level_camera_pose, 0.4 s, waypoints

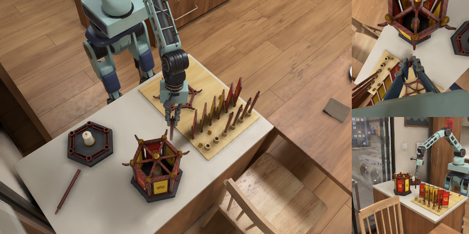R 29 967 578, 0 98 -18, -100 0 -2, 13. Base. Camera 1190, 4 85 52, 100 -4 0
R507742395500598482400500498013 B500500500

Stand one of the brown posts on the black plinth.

R469741395498599483400499507008
